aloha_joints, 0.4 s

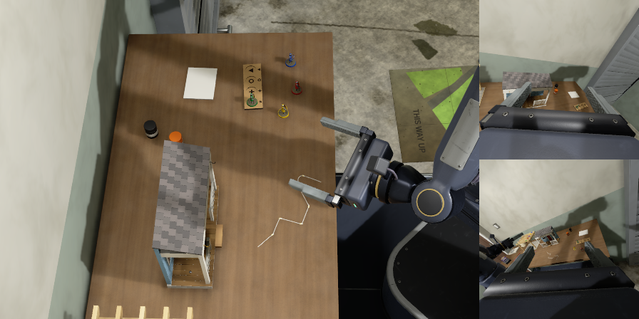R joints -21 -23 -14 131 58 46 108, 324 -76 413, 44 87 -24, 77 -50 -39, 102. L joints 96 -21 -5 136 87 80 60, 235 471 341, 94 26 -20, 31 -92 24, 110. Torso joints 517. Camera -236 966 1451, 42 -31 -85, -67 -74 -7
[1.670, -0.361, -0.093, 2.376, 1.513, 1.396, 1.043, 1.00, -0.365, -0.404, -0.238, 2.294, 1.015, 0.799, 1.879, 0.92, 0.517]

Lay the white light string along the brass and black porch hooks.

[1.671, -0.235, -0.127, 2.338, 1.442, 1.413, 0.903, 0.40, -0.521, -0.208, -0.138, 2.400, 1.366, 0.509, 1.541, 0.30, 0.517]
